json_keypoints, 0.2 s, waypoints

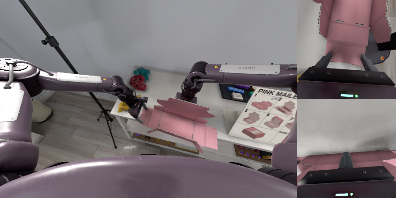R 438 -204 59, -5 2 -100, -33 -94 0, 0. L 421 33 18, -12 -42 -90, -96 27 0, 91. Base. Head 0 54. Camera 124 0 610, 58 0 -81, 0 -100 0
{"right": {"points": [443.9, -206.8, 179.3, 441.5, -195.0, 59.5, 435.0, -213.9, 59.4]}, "left": {"points": [434.8, 83.1, 125.6, 367.5, 47.7, 17.5, 474.0, 17.9, 17.6]}, "base": [0.0, 0.0, 0.000], "head": [0.001, 0.949]}

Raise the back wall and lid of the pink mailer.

{"right": {"points": [451.6, -210.9, 177.6, 447.0, -198.4, 57.9, 440.4, -217.6, 57.9]}, "left": {"points": [434.5, 82.8, 112.6, 368.1, 47.4, 4.0, 475.0, 19.7, 3.9]}, "base": [0.0, 0.0, 0.001]}
